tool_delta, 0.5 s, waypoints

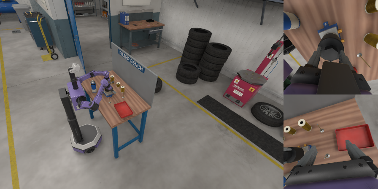R -268 1243 1467, 48 82 29, 52 0 -85, 94. L -398 1336 1690, 0 100 0, 99 0 13, 60. Base. Camera 2517, 6 66 75, 100 -9 0

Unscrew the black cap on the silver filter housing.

R500500500 L500500501500500473471 B500500500
